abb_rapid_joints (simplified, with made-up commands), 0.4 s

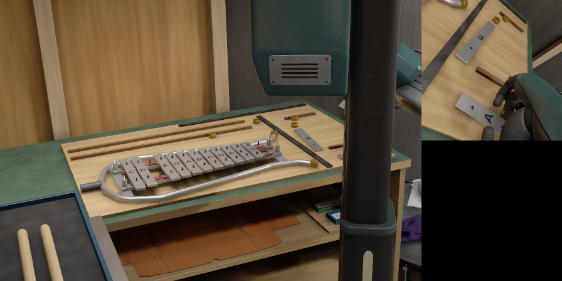R joints -56 -15 69 105 59 -38 -17, -110 -488 20, -1 0 -100, 39 -92 0, 18, tips 17 23 106, 17 70 107, 6 44 74, -10 40 66, -21 39 60. Torso joints 831. Base. Camera -10 1125 692, 18 -91 -37, -98 -17 -5
MoveAbsJ [-55.7,-14.9,69.3,104.7,58.7,-37.9,-16.9], v10, fine, tool0;
g_MoveTo 18.4;
Set_thumb [16.7,23.5,106.0];
Set_index [17.1,70.2,107.2];
Set_middle [6.3,43.5,74.3];
Set_ring [-9.9,40.1,66.3];
Set_little [-21.3,39.3,59.6];
Set_torso [830.6];
Set_base [0.0,0.0,0.0];

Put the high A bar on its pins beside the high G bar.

MoveAbsJ [-57.9,-13.6,65.5,103.6,58.0,-34.2,-13.9], v40, fine, tool0;
g_MoveTo 19.0;
Set_thumb [16.9,23.1,105.7];
Set_index [17.1,69.5,107.4];
Set_middle [6.4,43.6,74.5];
Set_little [-21.4,39.3,59.2];
